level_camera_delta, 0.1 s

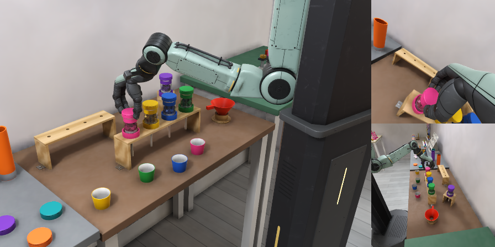R -171 540 1110, -1 100 0, -68 -1 73, 45, tips 19 22 148, 31 85 150, 7 86 149, -13 51 68. Camera 733, 1 47 89, 100 -2 0

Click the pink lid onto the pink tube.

R500503500500500499486t500506500i500497500m500497500r500499500
